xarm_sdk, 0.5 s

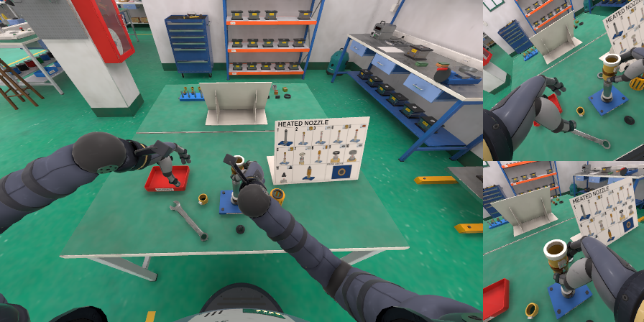R 496 11 217, 48 52 -71, 73 -68 0, 30, tips 16 24 124, 23 70 125, 6 68 125, -10 43 56, -22 41 51. L 445 181 289, 1 -24 -97, -100 8 -3, 69, tips 15 -5 124, 23 -90 125, 6 -88 125, -10 -40 66, -21 -39 60. Base. Head 0 48. Camera 129 1 685, 67 0 -74, 0 -100 0
right.set_servo_cartesian([495.8, 11.5, 217.2, 179.8, -45.1, 47.3])
right.set_gripper_position(268)
right.move_thumb(16.4, 23.7, 124.1)
right.move_index(23.3, 69.6, 125.4)
right.move_middle(6.0, 68.5, 125.2)
right.move_ring(-9.8, 42.6, 56.0)
right.move_little(-21.9, 41.3, 51.1)
left.set_servo_cartesian([445.2, 180.7, 289.3, -178.4, -13.6, -94.8])
left.set_gripper_position(607)
left.move_thumb(14.9, -5.3, 124.4)
left.move_index(23.5, -89.6, 125.3)
left.move_middle(6.0, -88.2, 125.1)
left.move_ring(-9.6, -40.1, 66.0)
left.move_little(-21.0, -39.0, 59.7)
base.move(0.0, 0.0, 0.0)
head.move(0.0, 48.0)

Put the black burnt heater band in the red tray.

right.set_servo_cartesian([527.4, -62.1, 217.2, 179.8, -45.0, 47.4])
right.set_gripper_position(135)
right.move_thumb(18.4, 50.7, 115.1)
right.move_index(21.6, 54.2, 121.2)
right.move_middle(5.6, 56.2, 120.4)
right.move_ring(-9.9, 42.8, 55.9)
right.move_little(-21.5, 41.4, 51.0)
left.set_servo_cartesian([451.0, 134.9, 223.2, -175.2, -23.9, -77.6])
left.set_gripper_position(533)
left.move_thumb(14.9, -7.8, 124.4)
left.move_index(23.5, -86.4, 125.3)
left.move_middle(6.2, -86.2, 125.1)
left.move_ring(-9.9, -40.1, 66.5)
left.move_little(-21.4, -39.0, 60.2)
